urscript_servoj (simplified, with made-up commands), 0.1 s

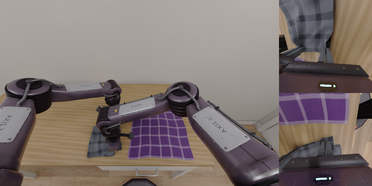R joints 84 -13 -113 81 -68 -3 95, 352 127 836, 1 0 -100, -100 0 -1, 3. L joints 88 24 -116 78 -73 17 54, 462 148 845, -28 0 -96, 96 1 -28, 3. Torso joints 765. Base. Head 0 45. Camera 137 1 1478, 70 0 -71, 0 -100 0
right: servoj([1.4657, -0.2299, -1.9651, 1.4096, -1.1912, -0.0560, 1.6503])
right: rq_move(249)
left: servoj([1.5338, 0.4140, -2.0199, 1.3565, -1.2729, 0.2943, 0.9419])
left: rq_move(249)
set_torso([0.765])
set_base([0.000, 0.000, 0.0000])
set_head([-0.0017, 0.7859])

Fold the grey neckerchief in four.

right: servoj([1.4757, -0.2360, -1.9483, 1.4114, -1.2100, -0.0402, 1.6563])
right: rq_move(245)
left: servoj([1.5439, 0.4315, -2.0149, 1.3811, -1.2760, 0.2851, 0.9498])
left: rq_move(246)
set_head([-0.0006, 0.7856])
